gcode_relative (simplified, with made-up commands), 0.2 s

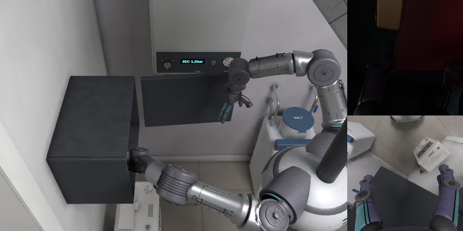R 322 -46 158, 0 0 -100, 0 100 0, 83, tips 0 -50 96, 8 49 97, -8 49 97. L 539 390 113, 72 69 3, 10 -7 -99, 58, tips 0 62 89, 8 -8 97, -8 -7 97. Camera -84 609 971, 48 -46 -74, -69 -72 1

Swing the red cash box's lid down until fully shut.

T2 G91 G1 X-7.2 Y-7.9 Z-1.8 A6.0 B-5.7 C-0.4 S41.3
T2 M100 (thumb) 0.0 -2.6 3.0
T2 M100 (index) 0.0 3.6 -2.6
